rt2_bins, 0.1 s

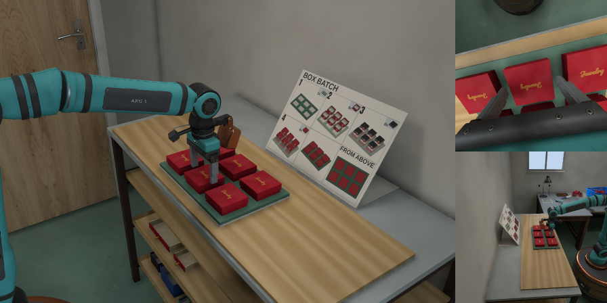R 660 126 74, 0 0 -100, -24 97 0, 98. Camera 348 -932 780, 30 81 -50, 94 -34 0

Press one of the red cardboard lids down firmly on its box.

0 128 128 126 128 128 128 28
